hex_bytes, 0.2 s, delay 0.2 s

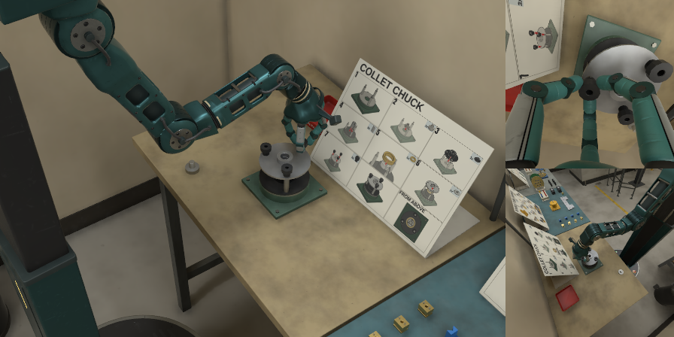R 108 1128 1242, 0 100 0, -94 0 -33, 21, tips 0 -19 152, 16 9 152, -17 10 152. Base. Camera 2101, -1 70 71, 100 1 0

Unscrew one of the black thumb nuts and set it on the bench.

75F8237127FA7FD891F4C800800800800800800800800800800800800
